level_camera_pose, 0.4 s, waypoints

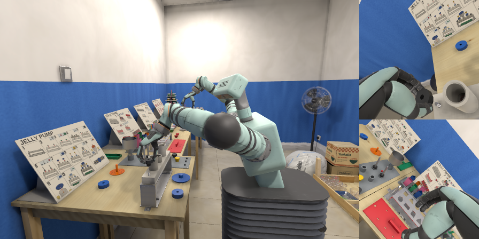R 60 159 1349, 0 100 0, -100 0 6, 47, tips 13 10 105, 17 70 106, 3 69 105. L -125 283 694, 0 100 1, 93 0 36, 24, tips 13 -22 105, 17 -58 106, 3 -57 105. Base. Camera 467, 0 18 98, 100 2 0
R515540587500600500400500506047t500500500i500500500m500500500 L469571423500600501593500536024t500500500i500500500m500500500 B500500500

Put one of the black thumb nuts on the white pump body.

Rt500499500 L469576423500600501593500536009t501486497i500510498m501504499
